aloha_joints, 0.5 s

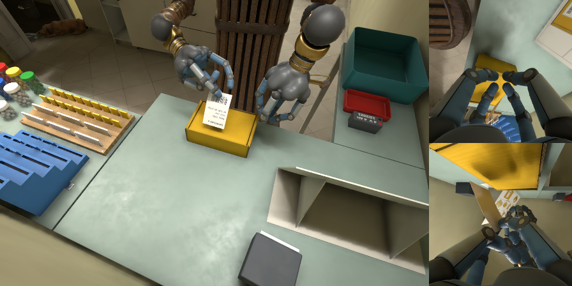R joints -16 -21 20 119 64 -61 -115, 543 -100 988, 57 72 -39, -46 68 57, 0, tips 0 35 120, 7 -1 176, 0 42 179, -8 -2 177. L joints -6 7 -8 111 14 -108 -104, 576 65 946, 9 -23 -97, 55 82 -15, 19, tips 0 19 179, 19 0 178, 0 -20 179, -19 0 178. Torso joints 527. Base. Camera 1066 -52 1463, -57 -6 -82, -12 99 1
[-0.104, 0.121, -0.137, 1.933, 0.236, -1.892, -1.814, 0.10, 0.000, 0.019, 0.179, 0.019, 0.000, 0.178, 0.000, -0.020, 0.179, -0.019, 0.000, 0.178, -0.282, -0.367, 0.343, 2.085, 1.112, -1.060, -2.011, 0.00, 0.000, 0.035, 0.120, 0.007, -0.001, 0.176, 0.000, 0.042, 0.179, -0.008, -0.002, 0.177, 0.527, 0.000, 0.000, 0.000]

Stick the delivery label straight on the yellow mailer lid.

[-0.104, 0.122, -0.137, 1.933, 0.236, -1.892, -1.814, 0.10, 0.000, 0.019, 0.179, 0.020, 0.000, 0.178, 0.000, -0.019, 0.179, -0.020, 0.000, 0.178, -0.286, -0.351, 0.355, 2.054, 1.129, -1.077, -2.040, 0.00, 0.000, 0.035, 0.120, 0.001, 0.000, 0.172, 0.000, 0.042, 0.179, -0.001, -0.002, 0.172, 0.527, 0.000, 0.000, 0.000]
